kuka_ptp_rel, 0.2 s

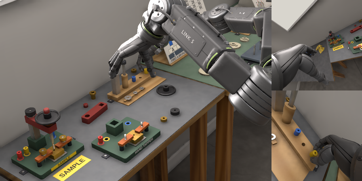R joints 74 49 -105 38 112 -28 -9, 637 -510 45, 0 0 -100, 99 -14 0, 24, tips 12 21 105, 20 57 106, 6 58 105, -9 34 56, -18 32 50. L joints 164 67 -129 113 101 -81 40, 441 309 472, 0 0 -100, -100 0 0, 81, tips 13 10 103, 18 -89 104, 3 -90 105, -11 -90 102, -24 -88 86. Torso joints 799. Base. Camera 135 1287 1010, 26 -83 -50, -96 -26 -7

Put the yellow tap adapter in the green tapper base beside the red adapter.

R: PTP_REL {A1 -0.09, A2 -0.04, A3 0.11, A4 -0.09, A5 0.03, A6 -0.01, A7 -0.10}
R: GRIP(22.9)
R: SET_thumb({thumb_x 0.0, thumb_y 1.7, thumb_z 0.0})
R: SET_index({index_x 0.0, index_y -1.4, index_z 0.3})
R: SET_middle({middle_x 0.0, middle_y -1.1, middle_z 0.5})
